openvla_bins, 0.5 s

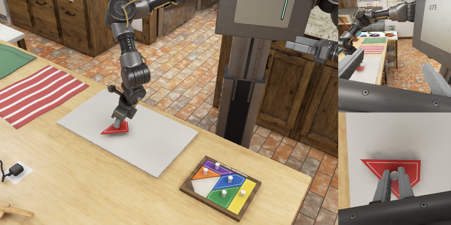R -207 43 1439, -38 62 69, 38 -58 72, 14. L 426 -238 1207, -83 -32 46, 55 -30 78, 110. Camera 1006, 3 -77 -64

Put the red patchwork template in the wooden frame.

152 120 98 129 85 92 0 128 128 128 128 128 128 255
